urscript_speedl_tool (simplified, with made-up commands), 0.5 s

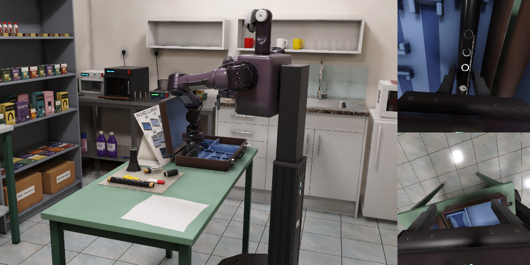R 183 438 2474, 0 100 0, 87 0 -50, 110. L -22 624 2117, 0 100 0, -95 0 32, 35. Base. Camera 650, 0 23 97, 100 -2 0

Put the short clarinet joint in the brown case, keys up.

right: speedl(in_tool([0.000, 0.000, 0.000, 0.00, 0.00, 0.00]), a=5)
right: rq_move(0)
left: speedl(in_tool([0.006, -0.002, -0.044, 0.00, 0.00, -0.01]), a=5)
left: rq_move(175)
set_base([0.000, 0.000, 0.000])
